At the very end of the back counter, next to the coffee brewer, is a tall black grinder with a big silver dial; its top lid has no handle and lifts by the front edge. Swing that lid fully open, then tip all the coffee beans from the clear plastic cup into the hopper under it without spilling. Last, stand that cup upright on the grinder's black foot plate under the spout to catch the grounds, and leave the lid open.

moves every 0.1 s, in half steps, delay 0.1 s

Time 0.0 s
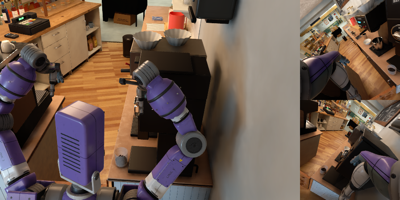C534 R500650471499600500507500600096t515488623i521606624m504606625r487607622e543656423 L405650499500600500493500400096t515512623i521394624m504394625r487393622e363656444

hold
R493522503502494500500
R482554506504484501500
R473584510508476502500
R467598511511470505500
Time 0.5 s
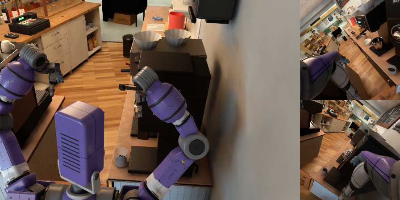C534 R497657472499600502499498600096t515488623i521606624m504606625r487607622e546659424 L405650499500600500493500400096t515512623i521394624m504394625r487393622e363656444

R462606514513468505500
R460606515515466505500e544576512
R459600519517466506500e539572507
R460592522519466506500
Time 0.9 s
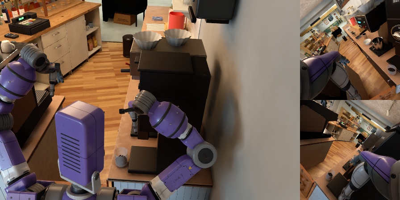C534 R489678476495599512477487596096t515488623i521606624m504606625r487607622e556673426 L405650499500600500493500400096t515512623i521394624m504394625r487393622e363656444

R461584526523466505500
R465570529525468506500
R466552533527472506500
R469536538531474507500
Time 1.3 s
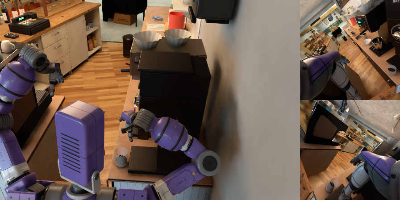C534 R481694482487596526456471585096t515488623i521606624m504606625r487607622e562686425 L405650499500600500493500400096t515512623i521394624m504394625r487393622e363656444

R474516541534478506500
R477498546536482504500
R480474551538488503500
R484456554539494501500
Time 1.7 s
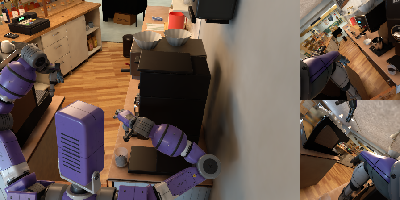C534 R475696491479586546446451568096t515488623i521606624m504606625r487607622e564693426 L405650499500600500493500400096t515512623i521394624m504394625r487393622e363656444

R490438555539500499500e485488521
R491426555540506495500
R496418552539510492500
R499412551537514490500
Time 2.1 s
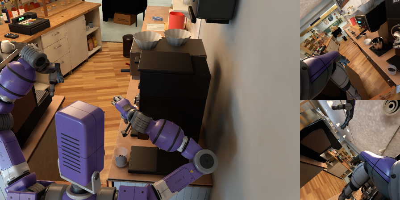C534 R473682504482571569445435552096t515488623i521606624m504606625r487607622e561692431 L405650499500600500493500400096t515512623i521394624m504394625r487393622e363656444

R500412547536516488500
R500412543534518487500e465462529
R501416539532520485500
R500420535531522482500
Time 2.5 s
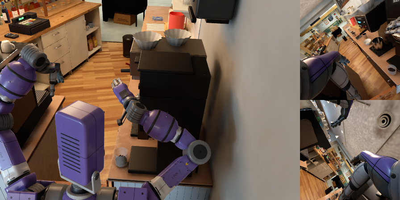C534 R474663514496553585444429542096t515488623i521606624m504606625r487607622e555686437 L405650499500600500493500400096t515512623i521394624m504394625r487393622e363656444

R501424533529524480500
R501430531529524480500
R502434525527522480500
R503438523525524479500e464466512
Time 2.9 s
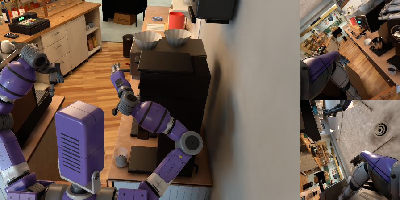C534 R475647521517534593441429537096t515488623i521606624m504606625r487607622e547679443 L405650499500600500493500400096t515512623i521394624m504394625r487393622e363656444

R503442521524524477500e465464509
R501448521522524476500
R504452519520524476500
R508458520518524473500
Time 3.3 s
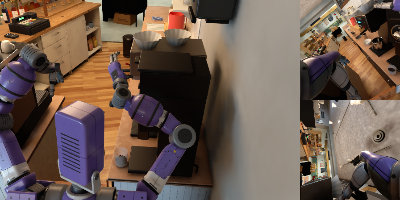C534 R476634525537514592435433537096t515488623i521606624m504606625r487607622e540672445 L405650499500600500493500400096t515512623i521394624m504394625r487393622e363656444

R513464517518524475500
R515470516515522479500
R517478516512516482500
R520484519507512485500
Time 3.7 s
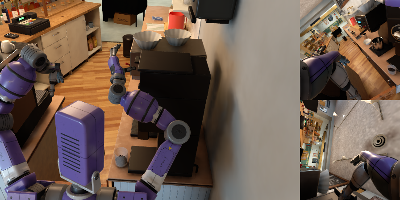C534 R479627529553497585431440540096t515488623i521606624m504606625r487607622e535668447 L405650499500600500493500400096t515512623i521394624m504394625r487393622e363656444

R519490515504508491500
hold
hold
hold
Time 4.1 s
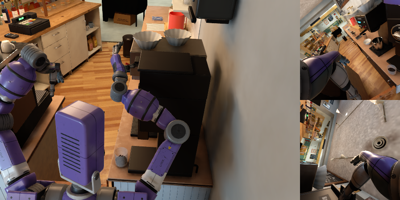C534 R483625531556491582430443542096t515488623i521606624m504606625r487607622e534668447 L405650499500600500493500400096t515512623i521394624m504394625r487393622e363656444

R500498500
R500480500503500503500
R500458500507500506500e486484497
R501436496512498511500e480478496
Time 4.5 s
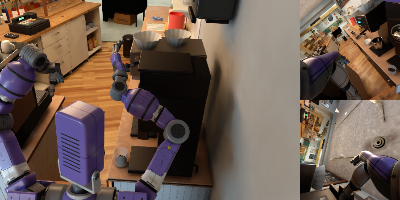C534 R483622531556491582430441541096t516488623i521606624m504606625r487607622e534668447 L405650499500600500493500400096t515512623i521394624m504394625r487393622e363656444

R508418492515498514500
R523412487517498514500
R539408480519498515500t498501500
R551414475520498513500t497501500e506486483
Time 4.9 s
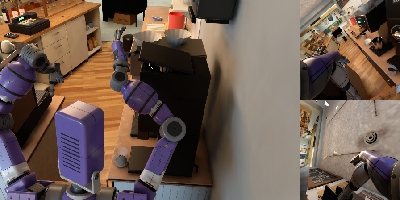C534 R485605529556487582436430533096t517488623i521606624m504606625r487607622e530664446 L405650499500600500493500400096t515512623i521394624m504394625r487393622e363656444

R562418471520498513500
R571424469518496510500t496500500
R578430471519496508500t496500500
R583438470517496506500t496500500e529512488
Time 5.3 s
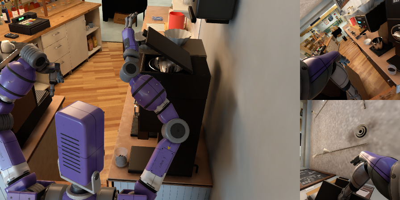C534 R498588523556482581442421522096t516488623i521606624m504606625r487607622e532662443 L405650499500600500493500400096t515512623i521394624m504394625r487393622e363656444

R587450469516496504500
R593462468514496501500t496500500
R598472467513496499500
R603486464512494494500
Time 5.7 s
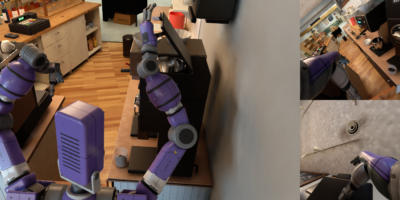C534 R516578516554474580444418511096t515488623i521606624m504606625r487607622e539664440 L405650499500600500493500400096t515512623i521394624m504394625r487393622e363656444

R598500465510496492500
R591512467509496488500
R576522472505498487500t499499499
R560528479503498486500t499498499
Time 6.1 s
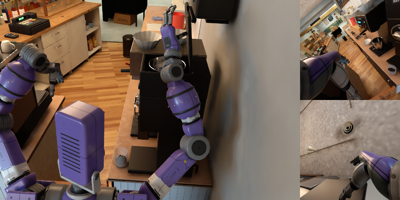C534 R535578509549465580439421504096t514489623i521606624m504606625r487607622e551671433 L405650499500600500493500400096t515512623i521394624m504394625r487393622e363656444

R542526485501500488500
R524516493500500492500t500498500
R509506496
Rt501498500
